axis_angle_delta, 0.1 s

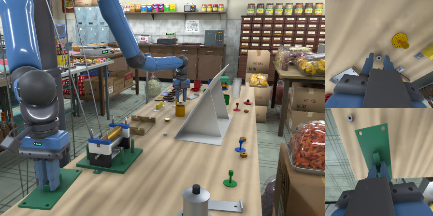R 488 -451 922, 1 0 -100, 92 40 1, 13. L 246 660 844, 0 0 -100, -71 -70 0, 31. Base. Camera 1010 -815 1273, -50 82 -28, 85 52 1

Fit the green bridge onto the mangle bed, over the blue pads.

right position: 0.0 0.0 0.1; gripper: 0.0
left position: 0.0 0.0 -0.8; rotation: 0.88 -0.48 -0.02 0.2
base: 0.0 0.0 0.0
